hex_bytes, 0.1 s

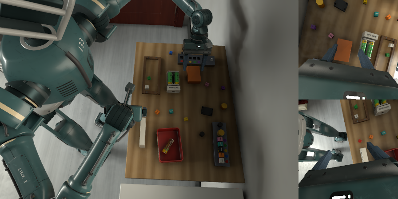R -67 719 311, 3 87 50, 100 -1 -5, 110. L 205 767 530, -1 89 -46, -100 -1 1, 66. Base. Camera 841, 1 90 44, 100 -2 0

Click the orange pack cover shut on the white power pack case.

8008008008008008000007E57C88137F881C8025EF800800800
